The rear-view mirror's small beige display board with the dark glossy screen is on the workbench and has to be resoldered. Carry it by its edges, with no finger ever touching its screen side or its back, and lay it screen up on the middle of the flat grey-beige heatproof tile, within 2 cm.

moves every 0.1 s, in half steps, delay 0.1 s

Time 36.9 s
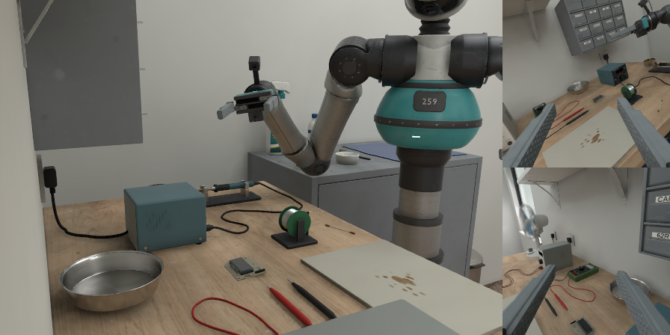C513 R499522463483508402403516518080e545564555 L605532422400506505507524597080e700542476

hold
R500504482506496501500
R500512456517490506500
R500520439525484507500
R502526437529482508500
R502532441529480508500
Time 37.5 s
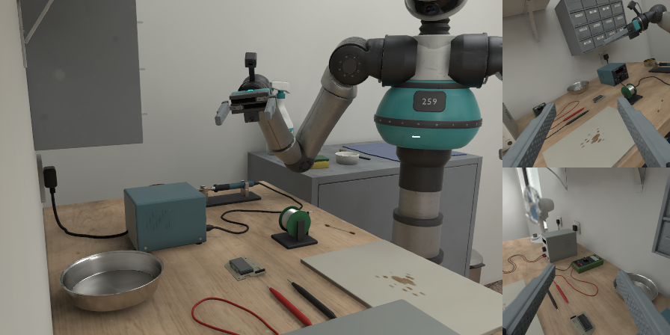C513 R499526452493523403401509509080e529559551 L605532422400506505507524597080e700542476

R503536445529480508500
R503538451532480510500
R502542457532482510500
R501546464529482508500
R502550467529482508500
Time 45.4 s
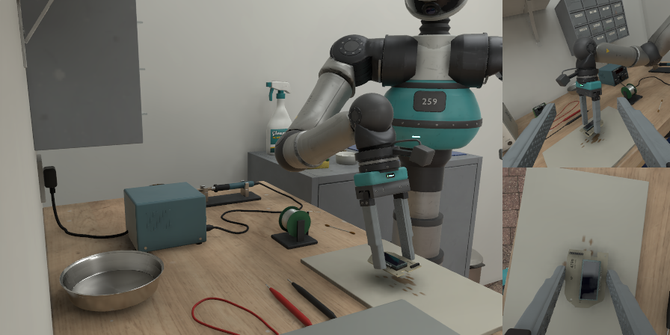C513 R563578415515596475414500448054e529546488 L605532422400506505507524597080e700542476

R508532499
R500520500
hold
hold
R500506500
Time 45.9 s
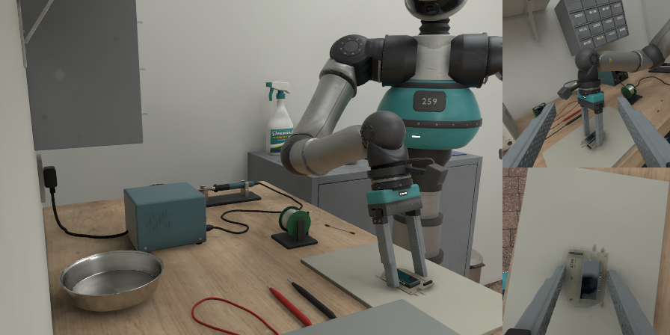C513 R565584415515595474415500448054e529548488 L605532423400506505507524597080e700542476

hold
R500506500502500500516
hold
hold
R500506500500500500500
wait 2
R502506502
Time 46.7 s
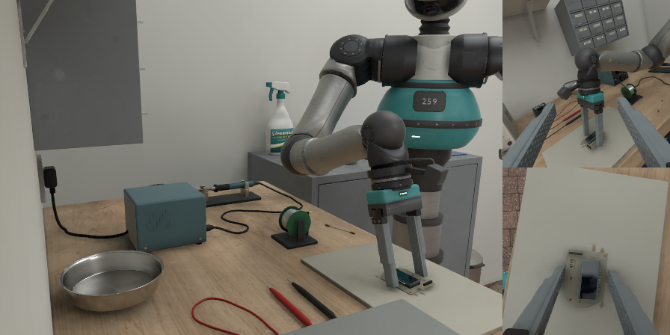C513 R565584414515596475414500448065e529547488 L605532423400506505507524597080e700542476

hold
R502502502
R503480504
R501454506
R500430512498500498500e474472489
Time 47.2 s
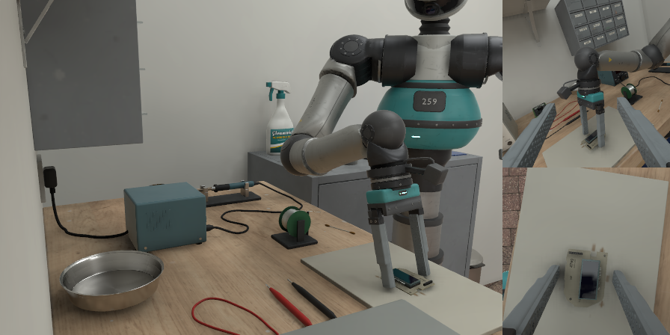C513 R565581415515596475415500448070e529546487 L605532422400506505507524597080e700542476

R499420520495500497500e459462494
R500424530494500497500e452458501
R501438534495500497500e452458506
R501466524e470472504
R501490508
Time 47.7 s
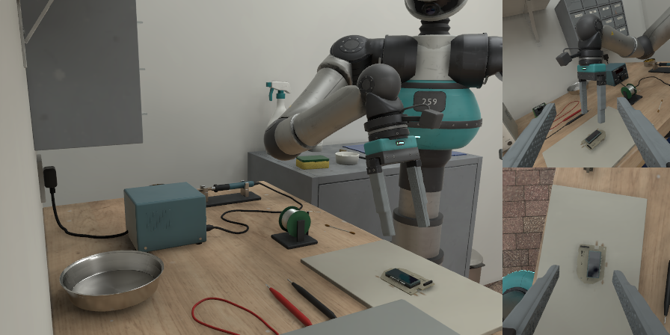C513 R565562422517594470414499448070e518536487 L605532423400506505507524597080e700542476

hold
hold
hold
hold
hold
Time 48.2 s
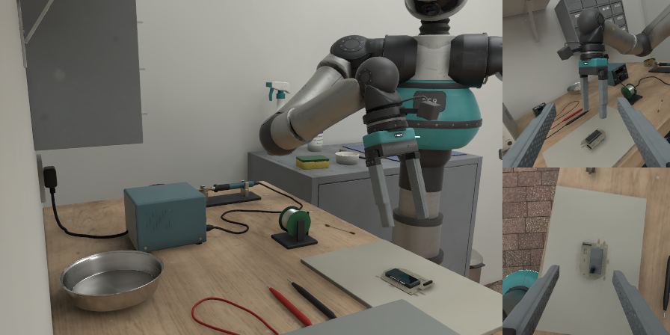C513 R565562422518594471414500448070e518536487 L605532423400506505507524597080e700542476

hold
hold
hold
hold
hold
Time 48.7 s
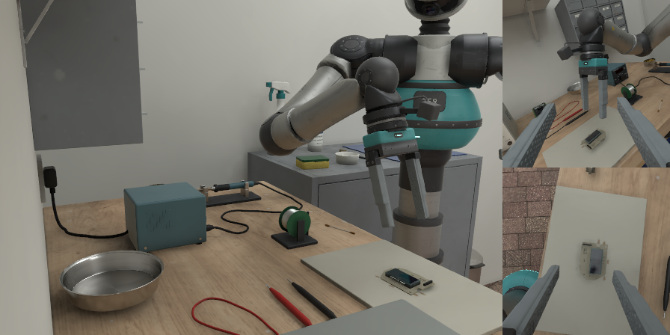C513 R565562422518594471414500448070e518536487 L605532422400506505507524597080e700542476

done
